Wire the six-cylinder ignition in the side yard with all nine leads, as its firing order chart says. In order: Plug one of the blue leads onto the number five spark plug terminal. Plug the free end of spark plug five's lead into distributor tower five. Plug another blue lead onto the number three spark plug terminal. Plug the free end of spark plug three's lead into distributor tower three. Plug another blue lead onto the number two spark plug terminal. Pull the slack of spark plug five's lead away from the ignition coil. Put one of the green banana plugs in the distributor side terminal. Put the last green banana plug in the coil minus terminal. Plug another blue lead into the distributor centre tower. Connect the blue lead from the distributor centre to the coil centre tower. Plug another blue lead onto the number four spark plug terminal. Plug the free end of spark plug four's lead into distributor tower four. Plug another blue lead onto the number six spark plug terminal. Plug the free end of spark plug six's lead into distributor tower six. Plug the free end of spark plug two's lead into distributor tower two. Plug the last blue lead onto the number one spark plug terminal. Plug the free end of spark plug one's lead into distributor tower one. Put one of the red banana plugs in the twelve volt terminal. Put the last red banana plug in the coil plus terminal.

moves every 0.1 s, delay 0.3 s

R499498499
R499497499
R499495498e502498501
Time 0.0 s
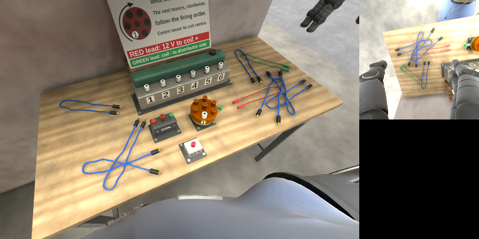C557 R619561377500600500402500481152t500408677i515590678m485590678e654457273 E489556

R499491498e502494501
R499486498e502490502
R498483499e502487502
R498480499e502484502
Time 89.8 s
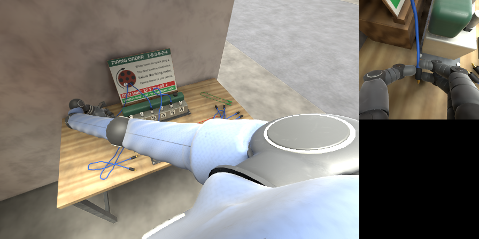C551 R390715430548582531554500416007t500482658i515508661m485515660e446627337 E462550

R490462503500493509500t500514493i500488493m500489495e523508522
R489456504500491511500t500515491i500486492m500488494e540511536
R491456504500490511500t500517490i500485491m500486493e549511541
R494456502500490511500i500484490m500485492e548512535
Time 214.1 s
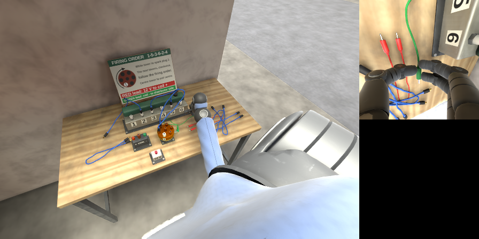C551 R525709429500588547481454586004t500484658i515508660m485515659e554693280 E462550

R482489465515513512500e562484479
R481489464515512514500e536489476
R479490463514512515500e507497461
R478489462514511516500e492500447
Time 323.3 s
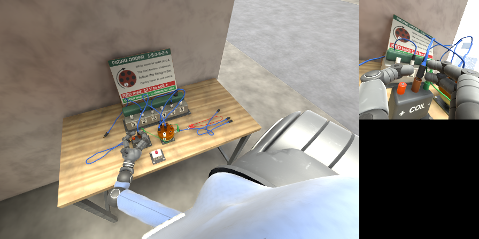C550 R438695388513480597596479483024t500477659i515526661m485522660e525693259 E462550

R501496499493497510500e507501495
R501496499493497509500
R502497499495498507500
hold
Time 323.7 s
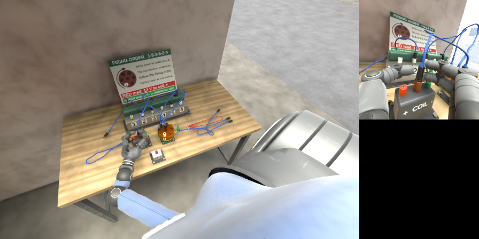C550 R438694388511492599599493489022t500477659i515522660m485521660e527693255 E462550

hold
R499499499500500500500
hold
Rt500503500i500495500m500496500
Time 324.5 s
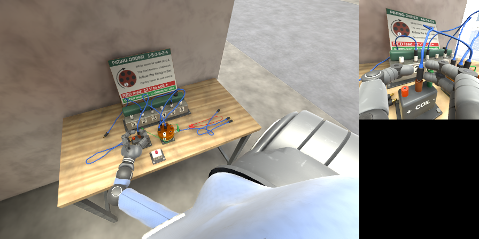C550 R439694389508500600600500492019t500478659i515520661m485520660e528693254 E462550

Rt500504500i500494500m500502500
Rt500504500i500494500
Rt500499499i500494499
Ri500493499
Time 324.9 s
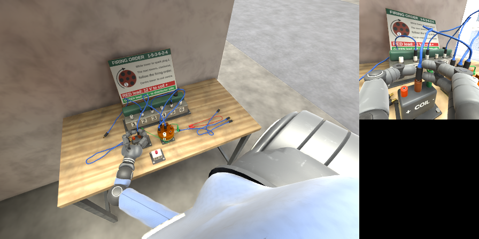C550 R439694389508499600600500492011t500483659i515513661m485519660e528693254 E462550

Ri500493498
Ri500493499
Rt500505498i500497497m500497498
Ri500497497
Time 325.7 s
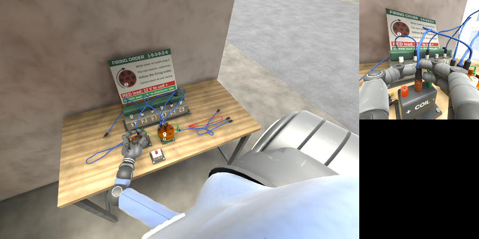C550 R439694389508499600600500492008t500482659i515508661m485517659e528693254 E462550

R500504500
R500506500
R500507498
R500507497t500504498i500495498m500499500
R500507498i500495497m500498499
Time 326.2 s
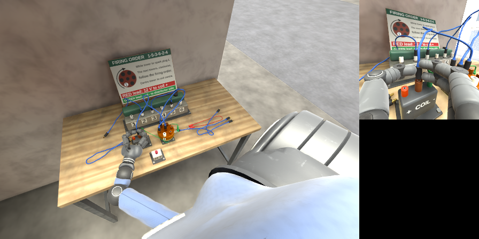C550 R439694390508499600600501492007t500483659i515509661m485517659e528693255 E462550

R500507499t500505497i500494497
Rt500506497m500497499
R500507499
Rt500506497i500493496m500497499
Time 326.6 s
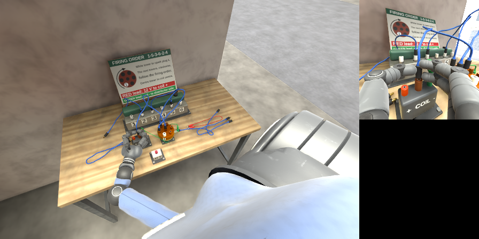C550 R439695390508499600600501492007t500483659i515509661m485517659e528693255 E462550

hold
R500506499t500507496i500492496m500496498
R499503499
R499500500t500508496i500491495m500495498
R499499500
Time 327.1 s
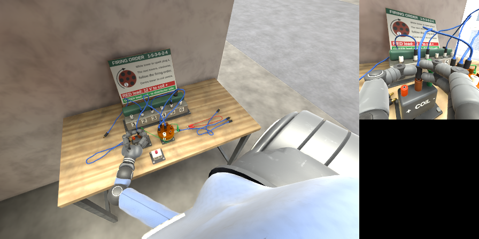C550 R439695390508500600600501492007t500483658i515509661m485516659e528693255 E462550

R499498499t500509496i500490495
hold
R499498499t500510494i500489494m500494497
hold
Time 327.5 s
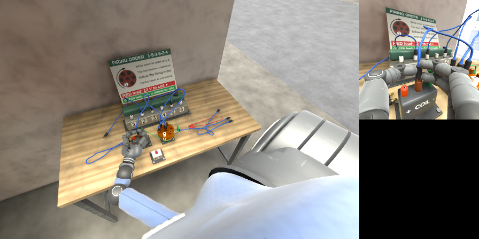C550 R439694389508500600600500492006t500484658i515509661m485516659e528693254 E462550

hold
Rt500511494i500488494m500492497
R500498499
R501499498t500512493i500487493m500492496
R501500497t500513493m500492496
Rt500514492i500486492m500491496
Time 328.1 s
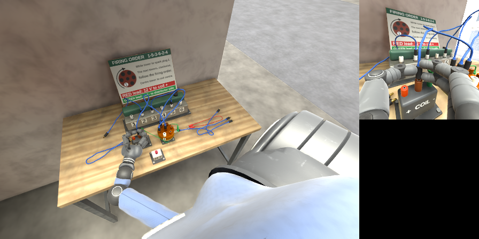C550 R439694389508500600600500492005t500484658i515509661m485515659e528693254 E462550

R500502498
R500504497
R500506497t500515491i500485491m500490495
R501507497
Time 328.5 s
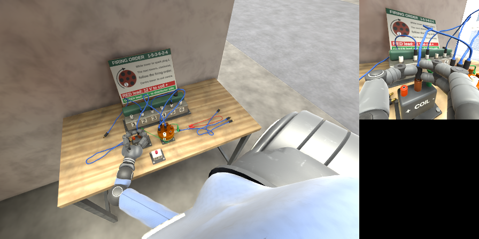C550 R439694389508499600600501492005t500484659i515509661m485515659e528693254 E462550

R501508497t500516490i500484491m500489494
R501509499
R500509499t500517489i500483490
R500510499
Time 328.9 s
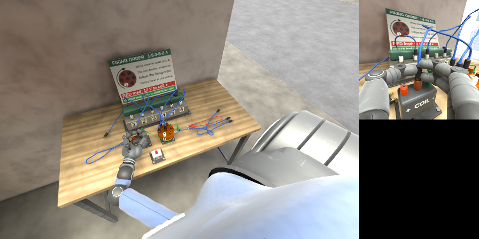C550 R439695389508499600600501492005t500484659i515509661m485514659e528693254 E462550

Rt500518489i500482490m500488494
R500510498
Rt500519488i500481489m500487493
hold
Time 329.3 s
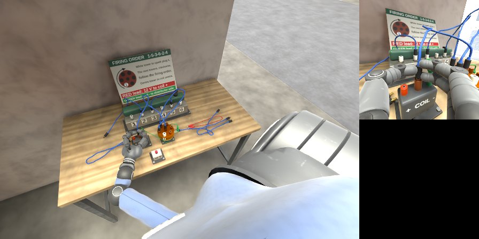C550 R439695390508499600600501492005t500484659i515509661m485515659e528693255 E462550

hold
Rt500520487i500480488m500486492
R500508499
R500506498t500521486m500485492e502500502
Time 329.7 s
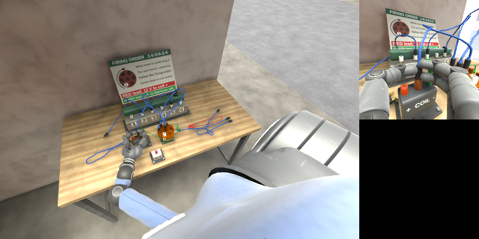C550 R439695389508499600600501492005t500485659i515509661m485515660e528693254 E462550

R499507497
R499509497t500522485i500479487m500484491
R499511497
R499511499
R499508500
R500509500
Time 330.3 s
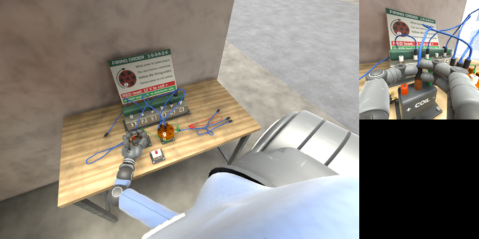C550 R439696389508499600600501492004t500485659i515509661m485515660e528693255 E462550

hold
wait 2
R499504500
R499500500
R499498500
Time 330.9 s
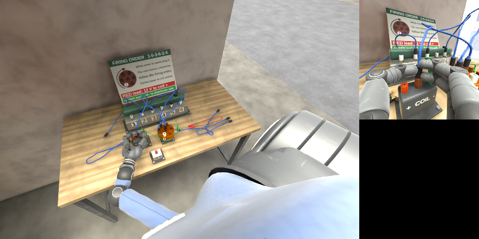C550 R439696389508499600600500492004t500485659i515509661m485515660e528693255 E462550

R499497499
R499497499
hold
hold
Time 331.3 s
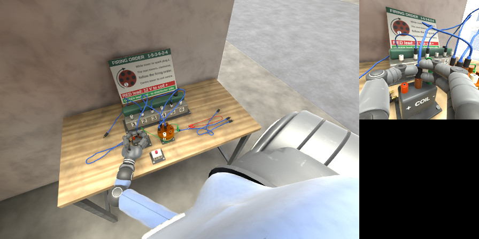C550 R439696388508500600600500492004t500485659i515509661m485515660e528693253 E462550

R499498500t500519489i500482491m500486493
R499500500t500502504i500501505m500502506
Rt500480513i500525513m500520513
Rt500470514i500535514m500529515
R500498501t500466511i500540512m500529511
R500495497t500482504i500523504
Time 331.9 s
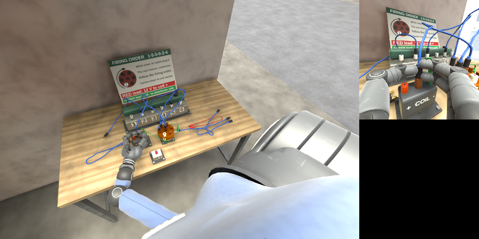C550 R439696388508499600600500492005t500485662i515510664m485516663e528693253 E462550

R502491495t500494501i500512502m500524506
R503487490m500524505e505501500
R502482483t500500499i500499500m500523503e507501503
R500478477t500499500m500507500e506500499
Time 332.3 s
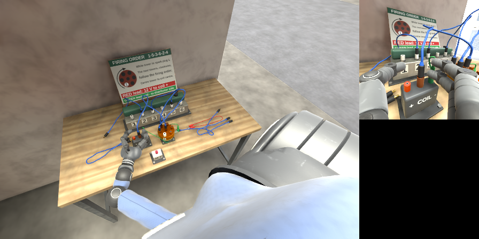C550 R438695387509500600600500491064t500453676i515545676m485534674e528693252 E462550

R498475471m500494499e504500497
R496474469m500491499e501500494
R497478473m500492499e500500499
R498483480e499500501
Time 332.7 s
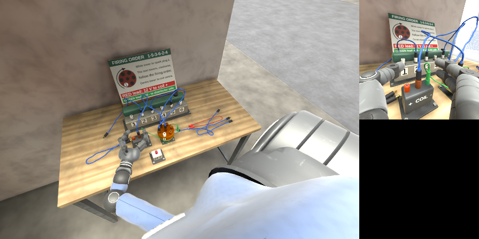C550 R438687379508500600600500492075t500453675i515546677m485555678e530693251 E462550

R499491490501501500500e497500500
R499497496e497499500
hold
hold
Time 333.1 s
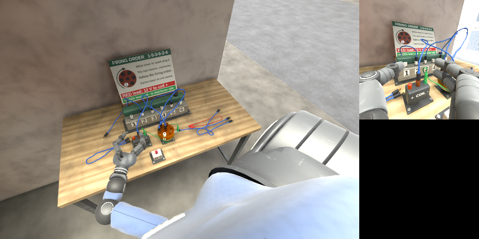C550 R437678369508500600600500492071t500453675i515546677m485546677e531693250 E462550

R511501498499499496500e513501493
R523504498498497491500e531502499
R534507498497495486500
R543509500495494482500e556499498
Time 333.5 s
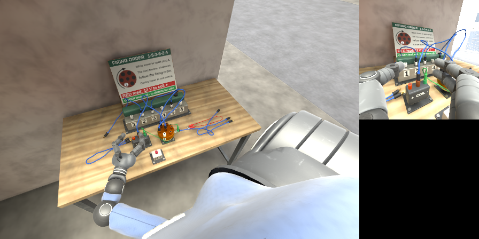C550 R437679369509500600600499491071t500453675i515546677m485546677e533693249 E462550

R546510501495494480500e556495488
R546510502495494478500e553492483
R545509504494494477500e549490481
R545508506494494477500e548490491
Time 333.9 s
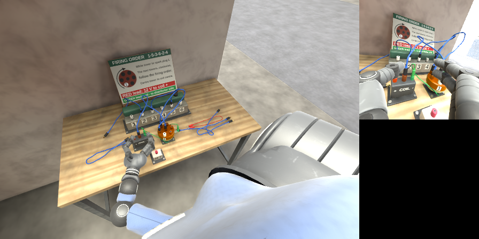C550 R453682369502505600597476500071t500453675i515546677m485546677e556692247 E462550

R545507509493494476500
R545507512492494475500
R544507514492494474500
R542506515491493473500e538490518
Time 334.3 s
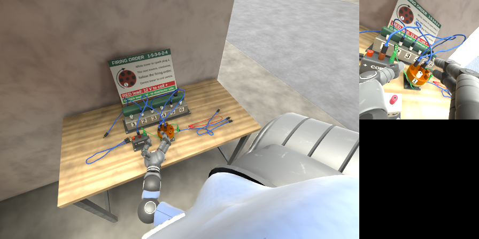C550 R473687372496515599582444512071t500453675i515546677m485546677e577688244 E462550

R540504516490493473500e532491521
R538503518489493473500e525492521
R537503520488493473500e517494521
R536503522488493473500e503499510
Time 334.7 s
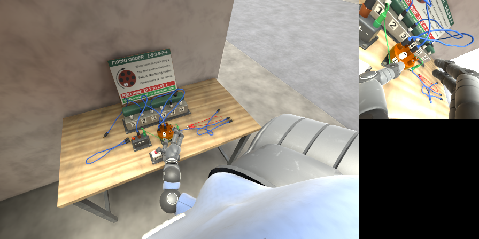C550 R492691378495531595551419529071t500453675i515546677m485546677e594683251 E462550

R534503523487492474500e491505502
R534503524486491475500e491506512
R535502525485491478500e488506514
R537503525485491480500e483507513
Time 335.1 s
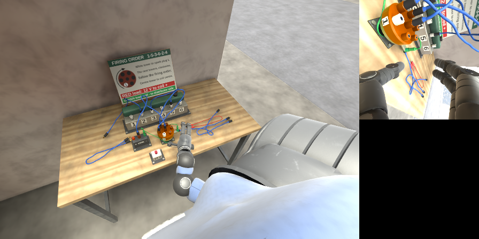C550 R509693387501548588511413548071t500453675i515546677m485546677e596683256 E462550

R538505524485491483500e494503524
R538506525485491486500
R538506526485492489500e513494532
R537505525485493492500e490504510
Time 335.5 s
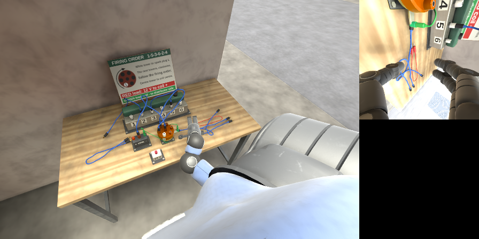C550 R526696398507566575476428565071t500453675i515546677m485546677e594685264 E462550

R533504521487494495500e461515491
R528503516489495496500e446520490
R527505516489495498500
R531507520488495499500
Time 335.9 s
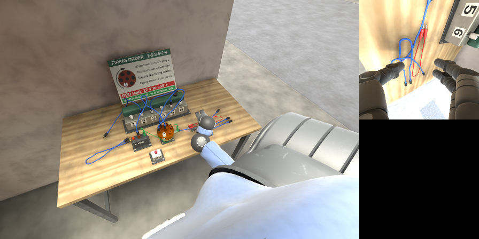C551 R544700411510581558457451576070t500453675i515546677m485546677e590685270 E462550

R535509522488496500500
R537508523488497501500
R537508523487498502500
R537508523488499503500
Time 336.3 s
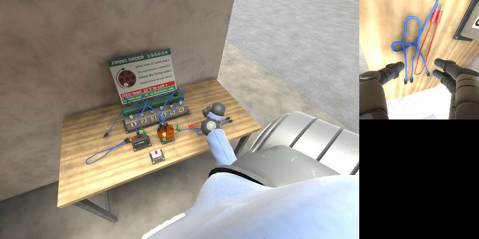C550 R557703418507589544450465579070t500453675i515546677m485546677e569692276 E462550

R537508522488499504500e499492547
R535508521488500505500
R533507520489501505500
R526506516492501504500
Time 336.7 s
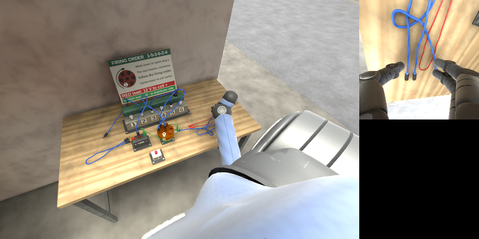C551 R575709429500597524449480584070t500453675i515546677m485546677e564690295 E462550

R518503510494501502500
R509500504
hold
hold
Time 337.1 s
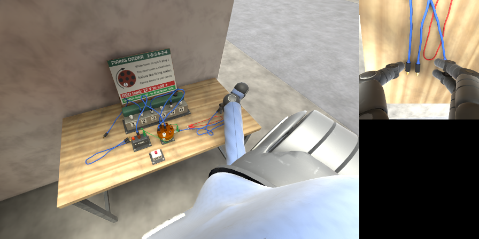C551 R586712435494599511451488586070t500453675i515546677m485546677e566685310 E462550

hold
R497498503
R495499509
R493500514
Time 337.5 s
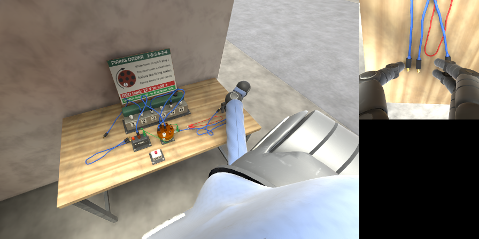C551 R588713436494599509451489587070t500453675i515546677m485546677e567685311 E462550

R492501516500501500500
R493506512
R497511505
R498511500
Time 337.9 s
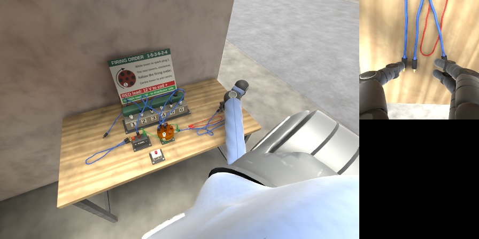C551 R585713441494599509451489587070t500453675i515546677m485546677e565683316 E462550

R499508499
R500506499
R501505497
R503504492t500498501
